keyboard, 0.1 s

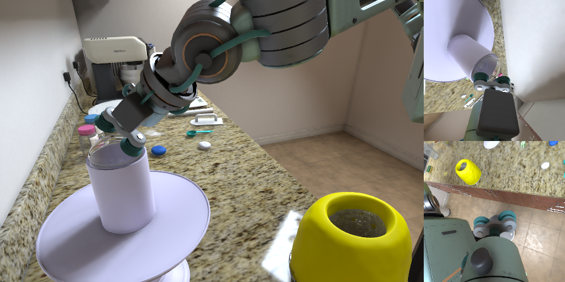R 396 48 930, -30 77 -56, -71 21 67, 40. L -137 156 343, -70 66 25, -63 -75 21, 40. Camera 1384, -1 44 90, 100 2 0

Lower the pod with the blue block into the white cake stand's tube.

L> d4 r4 s2
